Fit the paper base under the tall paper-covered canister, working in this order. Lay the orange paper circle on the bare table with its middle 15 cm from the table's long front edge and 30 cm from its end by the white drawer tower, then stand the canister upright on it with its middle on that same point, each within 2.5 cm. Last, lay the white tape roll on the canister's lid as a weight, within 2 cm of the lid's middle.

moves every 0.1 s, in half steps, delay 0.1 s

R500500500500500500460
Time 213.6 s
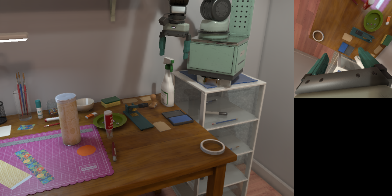C522 R529556503494600498413496550094e541439560

R495506493499502502460
R488516480495504504460
R477532458491508509460
R465548438486512513460
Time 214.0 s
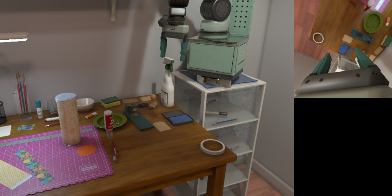C522 R528558500492600496414495552070e541440558

R455560424483514518460
R450564421482516520460
R445566421482516520500
R442566421481516519500
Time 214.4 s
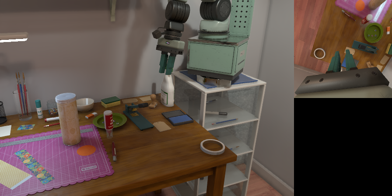C522 R518571484479597487421491561012e540448543

R439566424482516517500
R436566425483514518500
R432566427484514517500
R432566427484514517500
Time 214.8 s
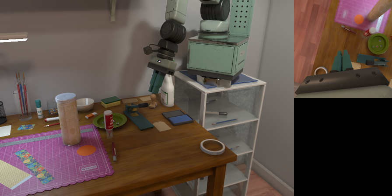C522 R506585469466592479429490570007e544460524

R426566431484514517500e523596424
R427564433484514517500e513600439
R422566442484514517500e491604457
R418570449483514518500
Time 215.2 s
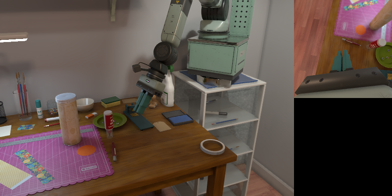C522 R491599456454585473438491578007e547479509

R412568462483514518500
R412568473483514518500
R412566487483514518500
R413564501484514517500
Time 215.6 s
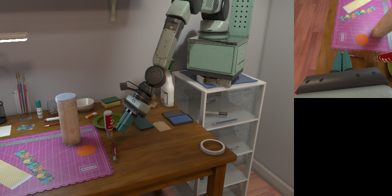C522 R474613449442576470446492584007e542502505

R413562514483514516500
R414560524484514517500
R417558532485514515500
R422552535486512513500
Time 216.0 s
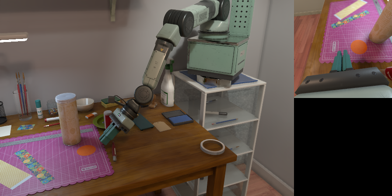C522 R457626452431565469455496589007e534524510

R433544537489510512500
R451532528491508509500
R470518518494504506500
hold
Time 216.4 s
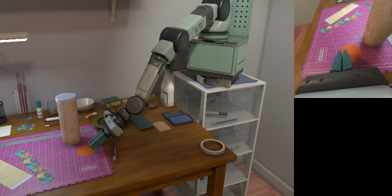C522 R445634458425558469461500592007e531544518

R495500502
hold
hold
R501502503500502500500
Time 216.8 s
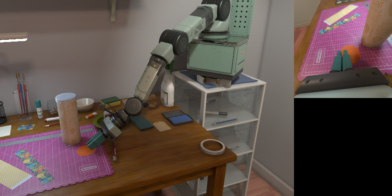C522 R444634458424557468461500592007e531544518

R498510508501504498500
R497518514499506497500
R497520514499506497500
R499518506
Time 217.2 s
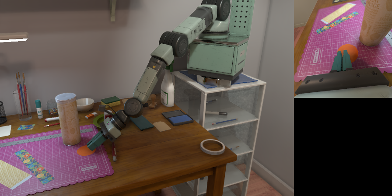C522 R444637460424558471464500593007e531546519

R499514502
R502508501501500498497
R510508494501496498500
R517508484501490498500
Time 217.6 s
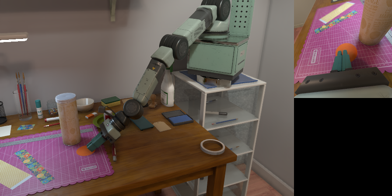C522 R444638460424558471465500594000e532550521

R529508470502482496508
R540508460503478495500
R545508454503474495500
R547508450503474495500
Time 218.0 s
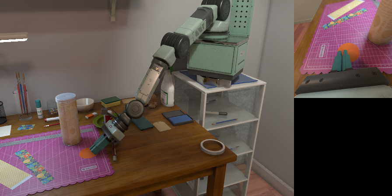C522 R450638453429560462452500588006e533547518

R548508449503472495500
R548508449501472494500
R547508450503472495500
R547508450503472495500
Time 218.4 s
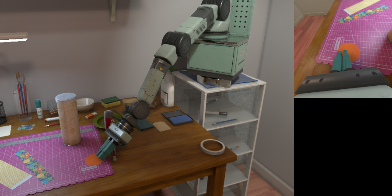C522 R458638443439562450437499577006e534546517

R546508452502476496500
R543510457501482498500
R546512461
R548514469502496496500
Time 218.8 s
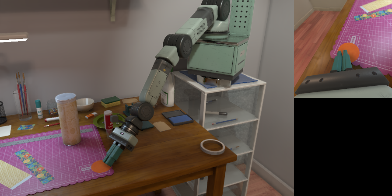C522 R465638434445562444428499569006e535548517

R553514476505498491500
R558514486508498489500
R556512496510498490500
R554510504510500490500
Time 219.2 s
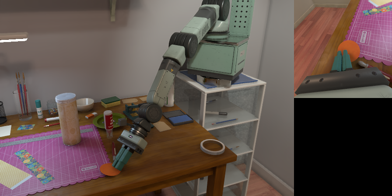C522 R476639430449566446427500568006e541544510

R553510515511500488500
R551510523511500488500
R546510534511500488500
R544510540511500488500
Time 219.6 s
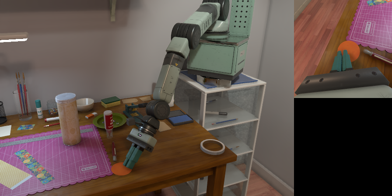C522 R484639433452572449427500569006e542536507

R546510550513498489500
R547510557514498487500
R549510560515500485500
R550510563516500483500
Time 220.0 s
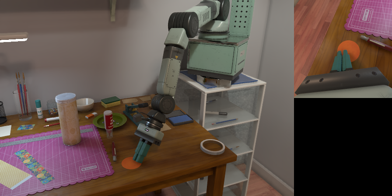C522 R493639442458579455427500568006e539525507

R552510564517500486500
R550510563517500486500
R548510558515500485500
R542510552514500487500
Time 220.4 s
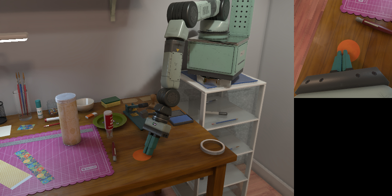C522 R502639454465586463427500568006e538516507

R536510542510500490500
R527508530e489492508
R515508519e488500509
Re496502503
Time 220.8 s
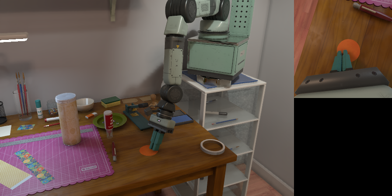C522 R508640461469589467427500569006e535511508

hold
hold
R503488504
R500464504503500499540
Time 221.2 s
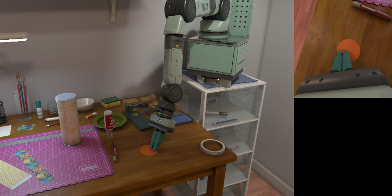C522 R508640461470589467427500568006e536511508

R483434502500504500540
R467418503499506502540
R452404506498510504540
R449398507497510505540
